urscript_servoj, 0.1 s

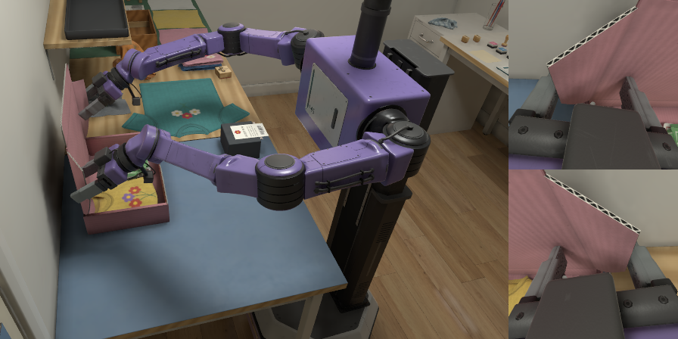R joints 70 58 106 81 -113 -39 38, 734 -359 180, 83 10 -55, 12 -99 0, 76. L joints 90 11 78 67 -127 -55 89, 743 -7 182, 83 -14 -54, -16 -99 0, 76. Torso joints 729. Base. Camera 631 825 896, -28 -71 -64, -95 31 7
servoj([1.2241, 1.0119, 1.8567, 1.4154, -1.9668, -0.6872, 0.6568]) # right
rq_move(49) # right
servoj([1.5652, 0.1990, 1.3618, 1.1736, -2.2104, -0.9639, 1.5496]) # left
rq_move(48) # left
set_torso([0.729])
set_base([0.000, 0.000, 0.0000])

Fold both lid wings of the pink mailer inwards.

servoj([1.2130, 1.0049, 1.8612, 1.4635, -2.1221, -0.7501, 0.8745]) # right
rq_move(52) # right
servoj([1.5602, 0.1599, 1.3697, 1.1580, -2.2046, -1.0585, 1.6402]) # left
rq_move(51) # left
set_base([0.000, 0.000, 0.0001])
